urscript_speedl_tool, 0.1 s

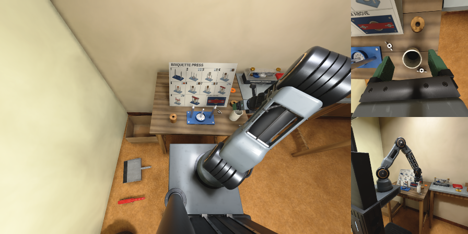R 406 636 415, -5 89 45, 99 0 11, 80. Base. Head 0 62. Camera 1593, 0 88 47, 100 0 0

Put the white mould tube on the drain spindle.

speedl(in_tool([-0.001, 0.000, 0.006, 0.00, 0.00, 0.00]), a=5)
rq_move(37)
set_base([0.000, 0.000, 0.00])
set_head([0.00, 0.00])
